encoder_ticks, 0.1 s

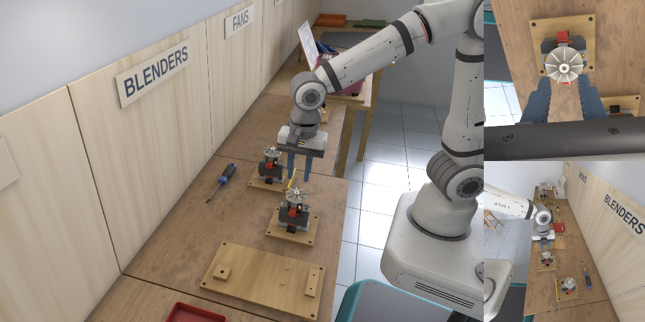R joints -32 6 116 0 59 -69, 412 217 185, 0 0 -100, 98 18 0, 30. Torso joints 386. Camera 185 915 695, 41 -73 -55, -87 -49 0
1688,2114,3365,2047,2714,1265,30,386

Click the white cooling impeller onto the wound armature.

1688,2093,3324,2047,2777,1265,30,386
